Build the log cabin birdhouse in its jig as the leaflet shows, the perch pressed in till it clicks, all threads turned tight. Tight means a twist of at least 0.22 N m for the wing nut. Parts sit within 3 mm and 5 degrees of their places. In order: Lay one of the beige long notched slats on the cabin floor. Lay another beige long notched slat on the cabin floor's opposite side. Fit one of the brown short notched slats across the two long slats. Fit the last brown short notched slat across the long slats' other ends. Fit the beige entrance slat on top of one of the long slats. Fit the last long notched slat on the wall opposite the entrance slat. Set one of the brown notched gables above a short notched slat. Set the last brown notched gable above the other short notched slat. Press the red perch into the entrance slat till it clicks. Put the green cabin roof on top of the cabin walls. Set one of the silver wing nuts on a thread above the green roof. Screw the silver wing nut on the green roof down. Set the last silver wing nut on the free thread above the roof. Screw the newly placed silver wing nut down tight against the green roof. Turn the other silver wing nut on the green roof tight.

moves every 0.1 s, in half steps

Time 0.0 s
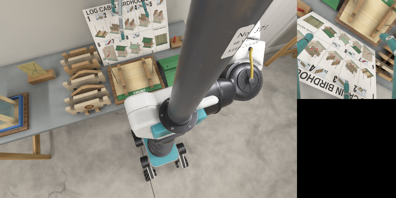C568 R472636404500600500405500468175t500404700i583548700m417548700e560563391

R499498497
R493502492500492500500t500506500i495497500m505497500
R486510484500478500500t500512500i490494500m510494500
R474522471500460500500t500512500i490494500m510494500
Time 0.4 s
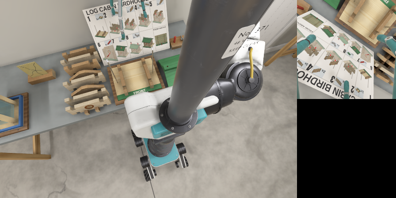C568 R471637403500600500408500461161t500413700i575543700m425543700e559563391

R466534460500442500500t500511500i491495500m509495500
R459542452500430500500t500511500i490495500m510495500
R454544449500424500500t500511500i490495500m510495500
R452544448502424501500t500511500i491495500m509495500
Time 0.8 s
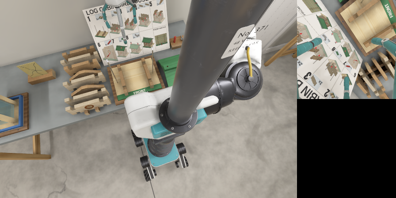C568 R464644396500600500429500430134t500427700i563537700m437537700e554567393

R452546448502422501500t500511500i491494500m509494500
R455546448502422501500t500511500i491494500m509494500
R455546448500422500500t500511500i490494500m510494500
R454546449500422500500t500511500i490495500m510494500
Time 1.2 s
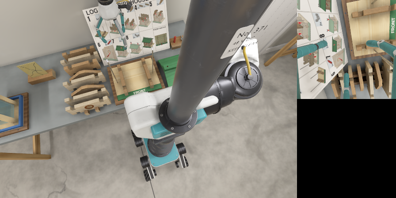C568 R458650389500600500461500408110t500440700i554531700m446531700e546572394

R452546448500422500500t500511500i490495500m510494500
R452546448500422500500t500511500i490494500m510494500
R455546448500424500500t500512500i490494500m510494500
R461546453500432500500t500512500i490494500m510494500
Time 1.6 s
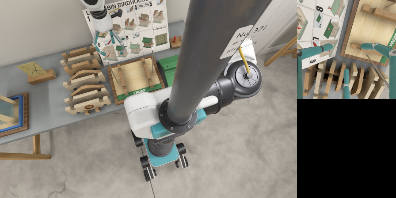C568 R450658381500600500504500400081t500454700i541524700m459523700e538578394

R469544464501448503500t500512500i490494500m511494500
R479536476499466502500t500512500i489494500m511494500
Rt500512500i489494500m511494500
R495508493500492500500t500506500i495497500m505497500
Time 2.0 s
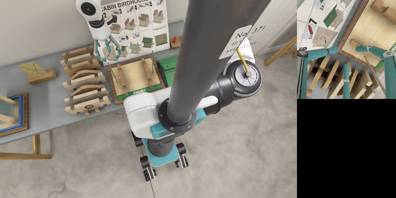C568 R446665376500600500528500404047t500472700i527516700m474515700e533582394

Rt500504500i495497500m505497500
Rt500504499i495497499m505497499
Rt500510498i489493497m511494497
Rt500502499i497498499m503499499
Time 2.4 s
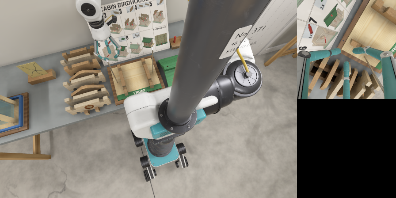C568 R446665376500600500529500404029t500479698i518511698m482510698e533582394

Rt500497501i502501501m498502501
Rt500494501
R498496495
Rm499500500
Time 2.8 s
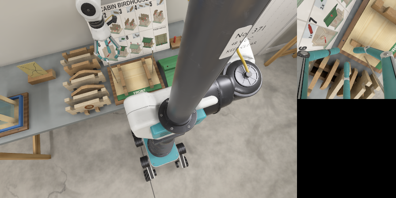C568 R446665376500600500529500404039t500474699i522513700m478513700e533582394

hold
R499498497
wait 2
B500501500
B498509500
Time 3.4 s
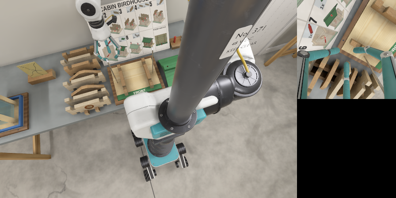C568 R446665376500600500529500404039t500474699i522513700m478513700e533582394

B494522500
B490536500
B487547499
B485554499
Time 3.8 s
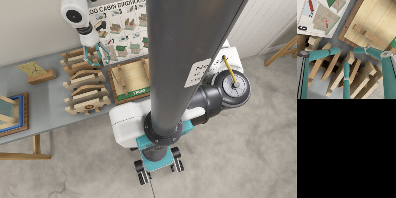C568 R432665366499600500529500404039t500474699i522513700m478513700e519582385

B483557500
B484555500
B486548500
B489539500
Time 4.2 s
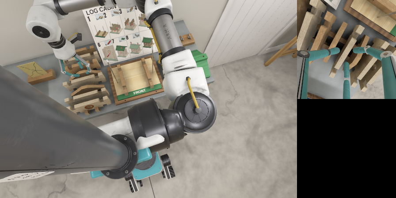C568 R411665352500600500529500404039t500474699i522513700m478513700e500582371

B492527500
B496513500
hold
hold
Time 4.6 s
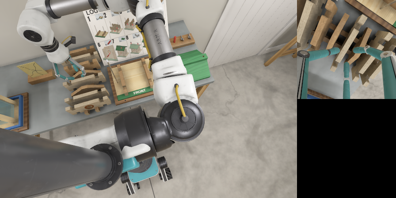C568 R407665350500600500529500404039t500474699i522513700m478513700e496582367

hold
hold
hold
hold
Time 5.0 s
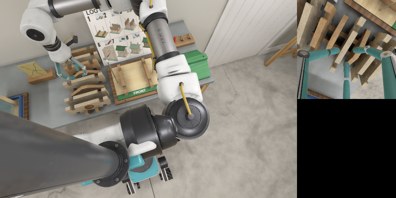C568 R408665350500600500529500404039t500474699i522513700m478513700e495582367

hold
hold
hold
R502518496
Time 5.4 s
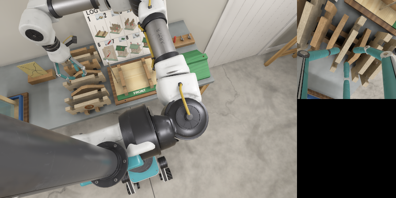C568 R408665350500600500529500404039t500474699i522513700m478513700e494582367

R503540495
R503560495
R500566496
R500564496
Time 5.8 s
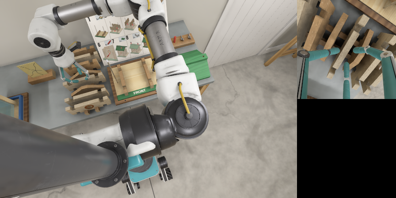C568 R408674349500600500529500404039t500474699i522513700m478513700e494586368

R500554496
R499536497
hold
hold
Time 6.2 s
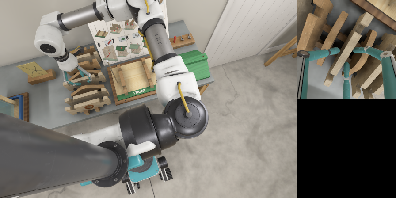C568 R408680349500600500529500404039t500474699i522513700m478513700e494590368

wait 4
R497498496
hold
hold
Rt500505500i495497500m505497500
Rt500511500i490494500m510494500
Rt500511500i489494500m510494500
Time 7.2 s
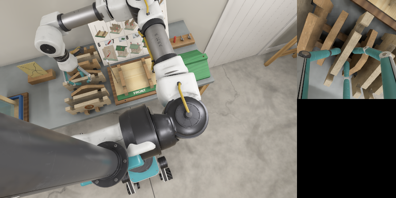C568 R408680349500600500529500404029t500479699i518510700m482511700e493590368

Rt500502500i496498499m504498499
Rt500511496i487491494m512492494
Rt500521491i477484488m523484488
Rt500527488i473481485m527482485
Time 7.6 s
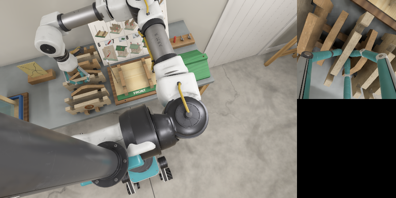C568 R408680349500600500529500404013t500482699i506508697m493508696e493590368

Rt500527488i482482489m518482490
R499484497t500531488i483480490m517481491
R499458497t500528490i484479490m516479491
R506428501i484478490m515479491
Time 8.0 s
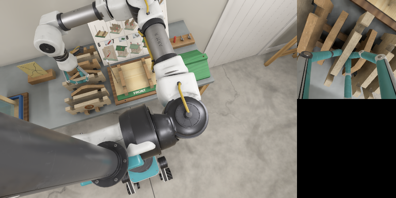C568 R408678349500600500529500404010t500482698i504507696m496507696e494589368

R520400506
R545396521i485478490m513478491
R576410541
R602436559i487477490m512478491
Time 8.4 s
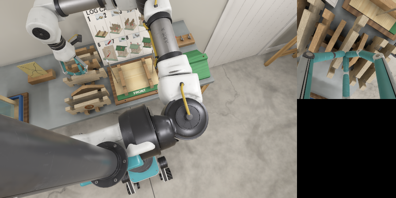C568 R414663352499600500529500404000t500492695i504498695m495498695e502581369

R617462574t500519493i476490488m524491488
R623482581i477491489m523491489
R606494570t500496504i507508505m494508505e607502501
R568500542t500498502i497500501m503500501
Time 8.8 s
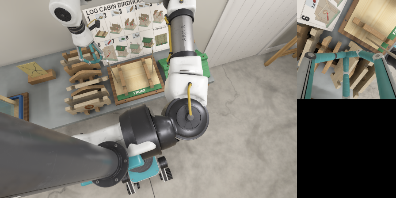C568 R434659365499600500529500404000t500493696i504501696m496501696e523581370

Rt500494503i507505503m493505503
Rm495503502
hold
R496498498501500498500
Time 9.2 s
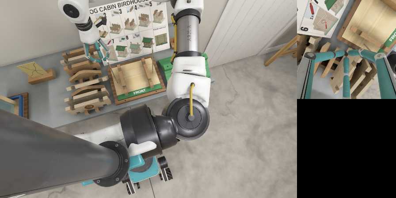C568 R438659367500600500529500404012t500487699i511506699m490506699e526580370

R498498499
hold
R496490495t500496501i504503501m496503500
R486468488502500501500t500490501i509505501m491506500
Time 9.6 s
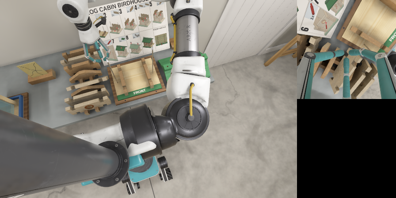C568 R437658367500600500529500404017t500485700i513507700m487507700e526580370

R473438479504500502500t500485500i513508500m487508500
R457402471508500502500t500483500i515509500m485509500
R446390465508500502500t500483500i515509500m485509500
R440408460510500503500t500483500i515509500m484509500
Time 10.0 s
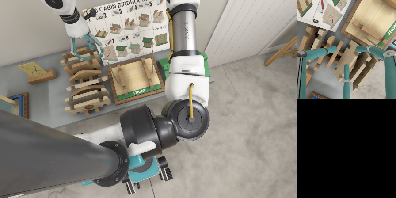C568 R432646364499600503529503404053t500467700i528516700m472517700e521573368

R438454459510500503500t500483500i515509500m484509500
R438518459510500503500t500483500i516509500m484509500
R436574458510500503500t500483500i516509500m485509500
R436614458510500503500t500483500i516509500m485509500
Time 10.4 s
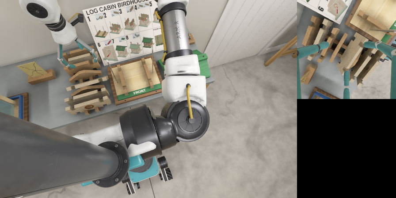C568 R420647358498600509529509405104t500441700i550529700m450529700e511570367

R440624460510500503500t500483500i515509500m485509500e431542503
R449612467t500483499i515509499m484509499
R464586475505500503500t500483499i515508499m485508499
R479552485t500489500
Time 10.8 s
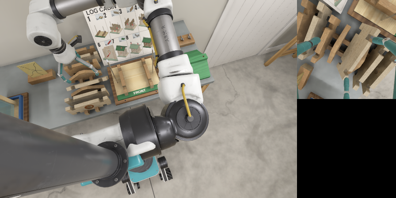C568 R413664353497599513528513405143t500422699i567539699m433539700e500577367

Ri505503500
hold
hold
hold
R499514497
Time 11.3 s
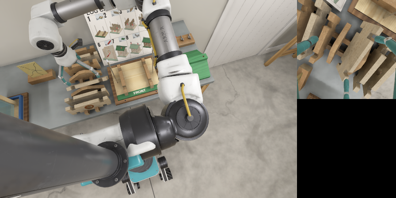C568 R412667353496599513528514405154t500416700i572542699m428541699e498578367

R499528497501500498500
R499538497
R499538497
R499538497
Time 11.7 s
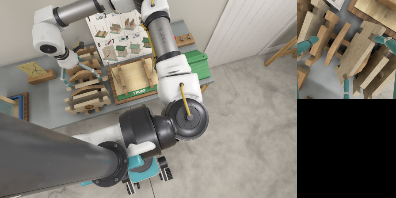C568 R412672353497599513528514405154t500416700i572542699m428541699e497581368

R499534497
R500524496
hold
hold
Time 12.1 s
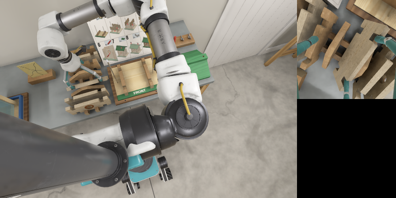C568 R412677353497599514529514405154t500416700i572542699m428541699e497584368

hold
hold
Rt500505500i496497500m505497500
Rt500510500
Rt500505500i496497500m505497500
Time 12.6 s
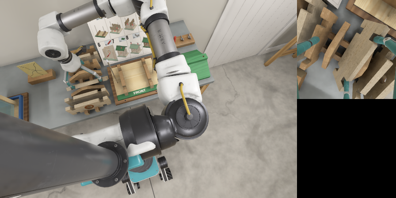C568 R412677353497599514528514405145t500422700i569540699m431539699e497584368

Rt500504499i496498500m501500500
Rt500501500m504498501
Rt500507501i491495502m511494502
Rt500511501i484491502m518490502
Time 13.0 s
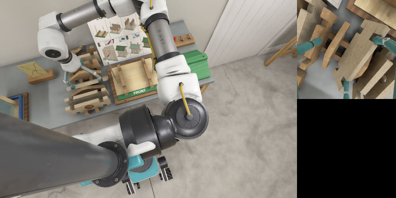C568 R412677353497599514528514405140t500426700i567538699m432538699e497584368

Rt500513501i480489502m522488502
Rm521490502
R497500501t500491499i497502500m503502500
Ri497504500m504504500
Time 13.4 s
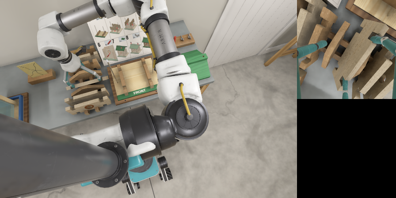C568 R412677352497599513529514405129t500437701i566534700m433534700e497584368

Ri496504500
Ri495502500m506502501
Ri494500500
R497494501m507499501
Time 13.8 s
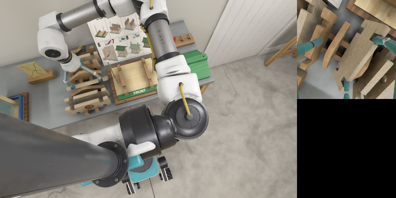C568 R412677353497599514528514405140t500427699i567539699m433540699e497584368

R495486511i493499501m508498501
R491478522i493498501m509497501
R490472533i492498501
R489468535i491498501m509496501
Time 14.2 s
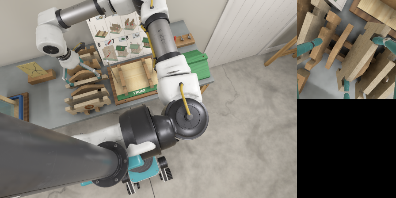C568 R411675355497599514529514405140t500427699i567539699m433539699e497583368

R489462530i491497501m510496501
R491456522i490497502
R493452514i489497502m511497501
R497458505i489497502m511497501
